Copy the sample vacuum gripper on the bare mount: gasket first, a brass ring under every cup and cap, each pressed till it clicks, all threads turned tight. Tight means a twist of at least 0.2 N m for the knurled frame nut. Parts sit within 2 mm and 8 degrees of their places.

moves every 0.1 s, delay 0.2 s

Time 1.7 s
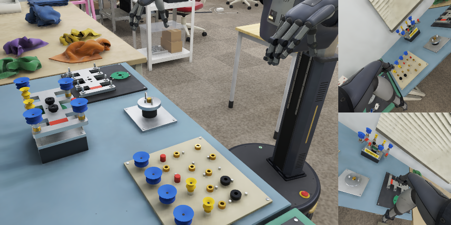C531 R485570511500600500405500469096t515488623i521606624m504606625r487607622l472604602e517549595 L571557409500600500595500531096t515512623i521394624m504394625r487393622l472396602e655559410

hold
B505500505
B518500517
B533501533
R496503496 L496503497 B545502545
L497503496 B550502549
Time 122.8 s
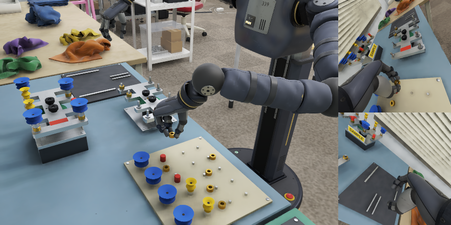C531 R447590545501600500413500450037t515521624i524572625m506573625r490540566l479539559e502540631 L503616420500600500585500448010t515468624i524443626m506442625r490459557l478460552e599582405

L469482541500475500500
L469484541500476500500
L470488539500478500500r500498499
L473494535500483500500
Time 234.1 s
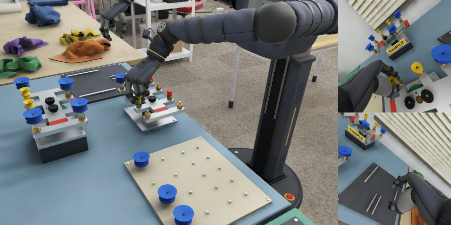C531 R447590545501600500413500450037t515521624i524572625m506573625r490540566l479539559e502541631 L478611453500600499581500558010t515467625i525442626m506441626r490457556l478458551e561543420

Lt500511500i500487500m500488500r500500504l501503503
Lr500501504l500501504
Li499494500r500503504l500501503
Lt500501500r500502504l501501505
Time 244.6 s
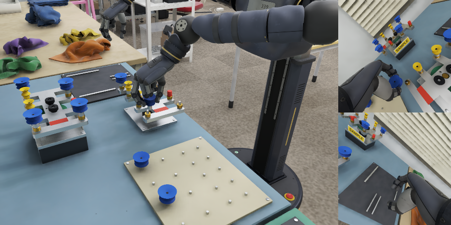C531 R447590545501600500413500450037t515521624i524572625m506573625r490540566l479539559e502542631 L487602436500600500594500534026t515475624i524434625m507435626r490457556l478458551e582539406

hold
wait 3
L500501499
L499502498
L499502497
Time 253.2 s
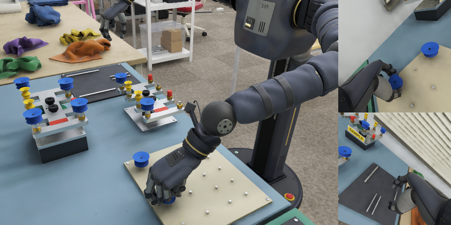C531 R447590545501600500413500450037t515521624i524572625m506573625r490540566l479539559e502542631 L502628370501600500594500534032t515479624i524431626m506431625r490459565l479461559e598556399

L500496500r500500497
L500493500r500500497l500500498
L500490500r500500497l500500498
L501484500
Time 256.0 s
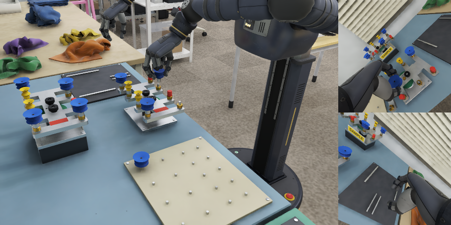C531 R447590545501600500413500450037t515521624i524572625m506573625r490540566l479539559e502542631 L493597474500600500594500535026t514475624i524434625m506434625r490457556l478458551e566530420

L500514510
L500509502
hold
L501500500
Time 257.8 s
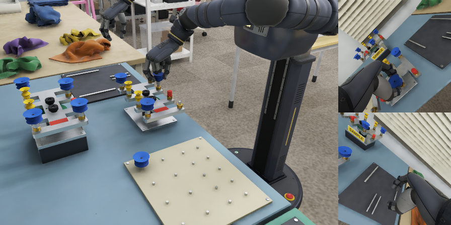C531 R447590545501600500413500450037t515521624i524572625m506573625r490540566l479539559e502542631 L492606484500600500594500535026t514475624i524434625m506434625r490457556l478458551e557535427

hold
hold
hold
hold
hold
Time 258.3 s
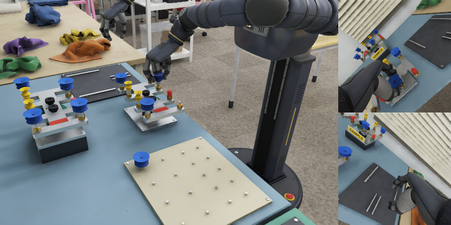C531 R447590545500600500413500450037t515521624i524572625m506573625r490540566l479539559e502542631 L492607484500600500594500535025t514475624i524434625m506434624r490457556l478458551e557536427

L500503500
hold
hold
hold
hold
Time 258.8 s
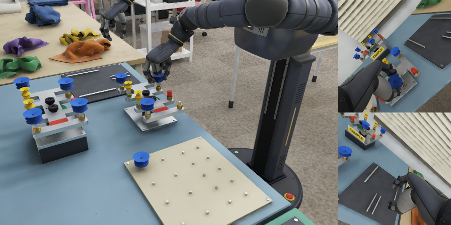C531 R447590545501600500413500450037t515521624i524572625m506573625r490540566l479539559e502542631 L492607484500600500594499535027t514476624i524433625m506433625r490457556l478458551e557536427

L501499500
hold
L500501500t501493499i499504499m500503499
L500503500t500499500i500501500m500501500
L500503500t500501500i500499500m500499500
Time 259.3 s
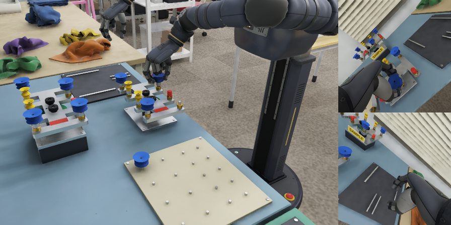C531 R447590545501600500413500450037t515521624i524572625m506573625r490540566l479539559e502542631 L492607484500600500594500535030t514477624i524432625m506432625r490457556l478458551e557536427

L500502500t500501500i500498500m500498500
Lt500502500i500497500m500497500
L500499500t501506500i500491500m500491500r500501502l500501501
L500498500t501509500i499489500m500489500r500503503l501502505
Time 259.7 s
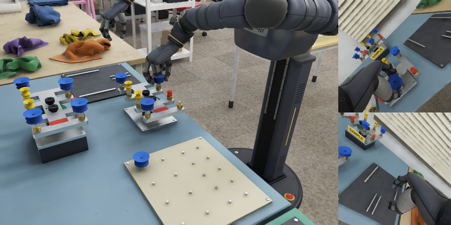C531 R447590545501600500413500450037t515521624i524572625m506573625r490540566l479539559e502542631 L492608484500600500594500535035t514480624i525430626m506430625r490457556l478458551e557537427

L501497500t501506500r500502506l500501503
L501491499r500501504l501501505
L500483500m501499500l501501504e503487501
L505480502r500500502
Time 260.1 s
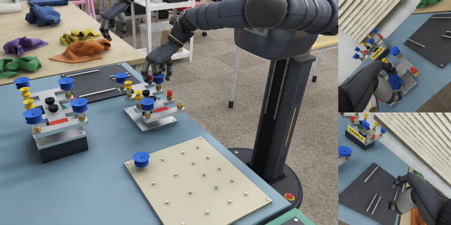C531 R447590545501600500413500450037t515521624i524572625m506573625r490540566l479539559e502542631 L492608484500600500594500535053t515488624i524420626m506420625r490460560l478460555e557536427

L514483505499500501500r500500502l500500502
L519491507r500500502l500500501
L518501506r500500502
L512507505r500500502
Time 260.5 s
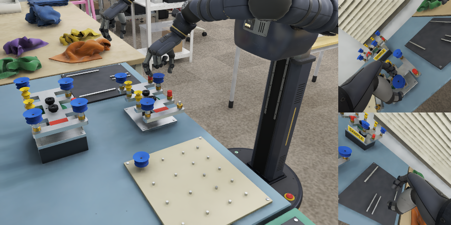C531 R447590545501600500413500450037t515521624i524572625m506573625r490540566l479539559e502542631 L495601485500600500594500535055t515488624i524419626m507419625r490460563l479461558e559531426

L505508502l500500501
L501507501r500500501
L501507500
L501509500
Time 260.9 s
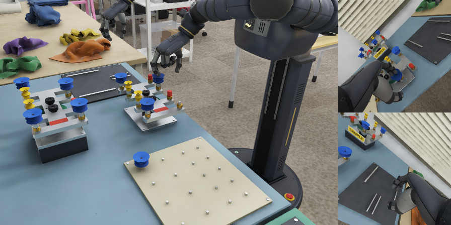C531 R447590545501600500413500450037t515521624i524572625m506573625r490540566l479539559e502542631 L500602487499600500594501535054t515488624i524419626m507419625r490460565l478461559e559532426

L500511500
L500513500
L501514499
Li501499500
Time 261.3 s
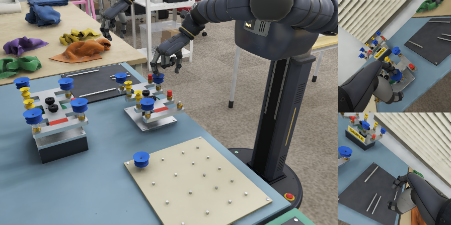C531 R447590545500600500413500450037t515521624i524572625m506573625r490540566l479539559e502542631 L500602487497600499594503535054t515488624i523419625m506419624r490460566l478461560e559532426

L502514500m500499502
hold
Lm500498502
hold
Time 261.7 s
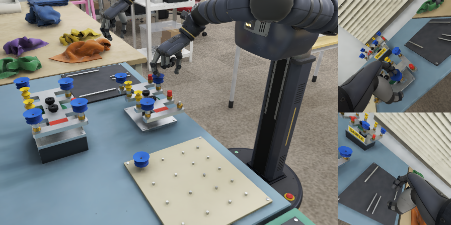C531 R447590545500600500413500450037t515521624i524572625m506573625r490540566l479539559e502542631 L500603487495600499594505535054t515488624i523419625m506420624r490460566l478461560e559533426

Li501498501m500497502
Lm500497503
L500506497501500496500e501499499
L499494493500500499500i501498501e506492496
L497487481499500501500m499497502e513491490
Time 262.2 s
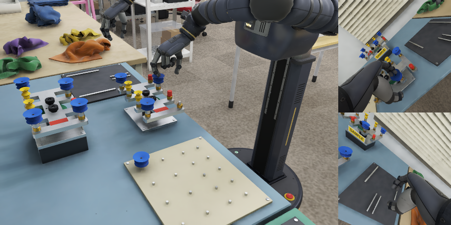C531 R447590545500600500413500450037t515521624i524572625m506573625r490540566l479539559e502542631 L500603487495600499594505535054t515488624i523419625m506420625r490460566l478461560e559533426

L495486466i500501500m500499500e522493481
L494491455501500499500m500501498
L492495451m500502498
L491497450
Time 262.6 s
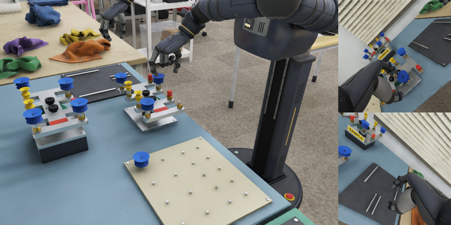C531 R446590545501600500413500450037t515521624i524572625m506573625r490540566l479539559e502542631 L498599479495600497593506535056t515488624i524418626m506417627r490460566l478461560e564530421

L491498449500500499500e527502481
L492499449
L492500450500500499500
L493502450
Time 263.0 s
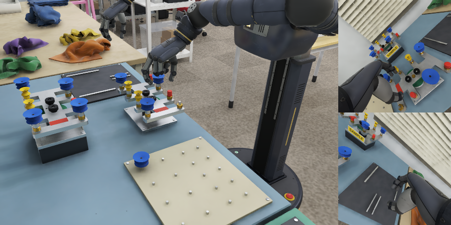C531 R447590545501600500413500450037t515521624i524572625m506573625r490540566l479539559e502542631 L494597458496600499594504535054t515488624i524419626m506419625r490460566l478461560e576531411

L492503449
L491505449500500500500e514506492
L492506450500500499500e509505495
L492506451e506507496
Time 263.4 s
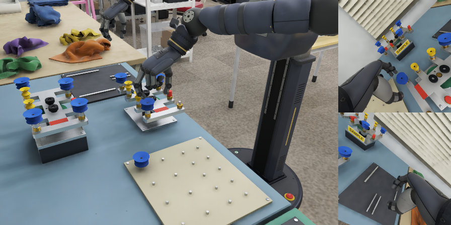C531 R447590545501600500413500450037t515521624i524572625m506573625r490540566l479539559e502542631 L491597436497600499594503535054t515488624i524419626m506419625r490460566l478461560e585534406

L492508451e504510496
L492514453500500500500e501513497
L493524459e496515499
L495530470500500500500e493517500
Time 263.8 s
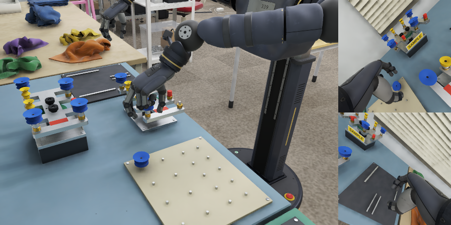C531 R447590545500600500413500450037t515521624i524572625m506573625r490540566l479539559e502542631 L487600414499600499594502535054t515488624i524419626m506419625r490460566l478461560e588537404

L497532484500500500500
L499529494
L500523498
L500514499
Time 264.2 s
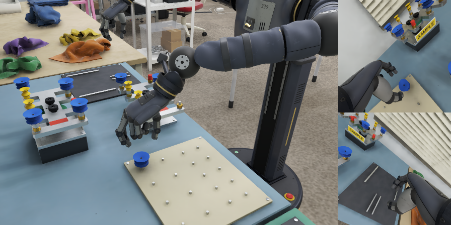C531 R447590545501600500413500450037t515521624i524572625m506573625r490540566l479539559e502542631 L484612401500600500594500535054t515488624i524419626m506419625r490460566l478461560e586545404

L500506501
hold
hold
hold
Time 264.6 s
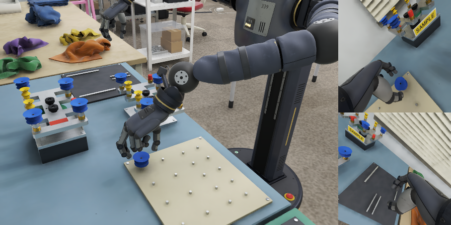C531 R447590545501600500413500450037t515521624i524572625m506573625r490540566l479539559e502542631 L484619400499600500594501535054t515488624i524419626m506419625r490460566l478461560e585548404

hold
L500510500500500499500
L500519500
L500522500501500499500
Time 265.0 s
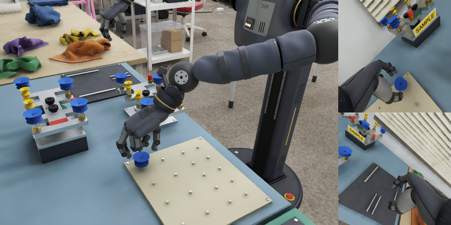C531 R447590545501600500413500450037t515521624i524572625m506573625r490540566l479539559e502542631 L484619400499600499594501535054t515488624i524419626m506419625r490460566l478461560e585548404

L499518500
L500510500
hold
hold
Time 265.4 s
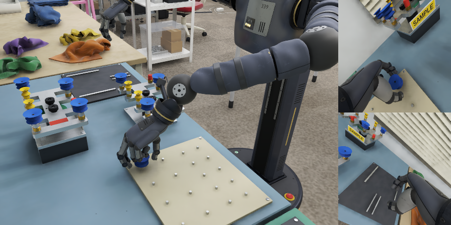C531 R447590545501600500413500450037t515521624i524572625m506573625r490540566l479539559e502542631 L484628400501600500594499535054t515488624i524419626m506419625r490460566l478461560e583552405

hold
L500500500t500496500i499504499m500504500
Lt500495500i499505499m500505500
Lt500495500i500505500m500505500
Lt500496500i500505500m500505500
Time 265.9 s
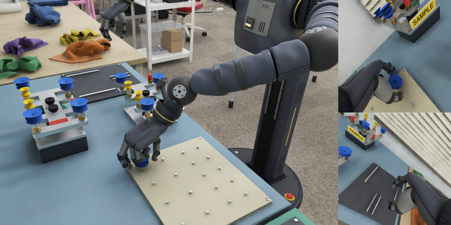C531 R447590545501600500413500450037t515521624i524572625m506573625r490540566l479539559e502542631 L484628400501600500594499535053t515487624i524420626m506420625r490460566l478461560e583553405

Lt500496500i500504500m500505500
Lt500496500i500505500m500505500
Lt500496500i500504500m500505500
Lt500496500i500504500m500505500
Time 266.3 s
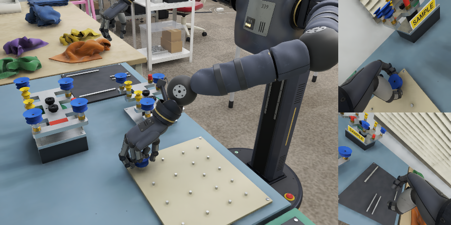C531 R447590545501600500413500450037t515521624i524572625m506573625r490540566l479539559e502542631 L484628400501600500594499535040t515482624i524426625m506427625r490460566l478461560e583553405

Lt500501500i500505500m501500500
Lt500496499i500501500m500501499l501500499
Lt501490498i500502499m500504498r500500498l501500498
Lt501486498i499504499m500506499r500500497l501500497
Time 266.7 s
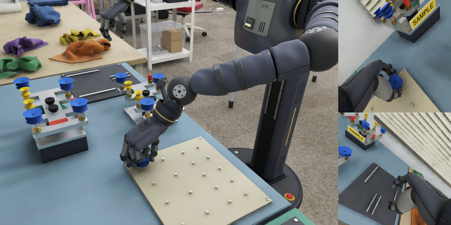C531 R447590545501600500413500450037t515521624i524572625m506573625r490540566l479539559e502542631 L484628400501600500594499535035t515480625i524430625m506430626r490460566l478461560e583553405

Lt501491498i499504499m500504499r500500497
L500498500t500491499i499505499m500506499r500500497l501500497
L500496500r500500497
L500493500t500491498i500506499r500500497l500500498
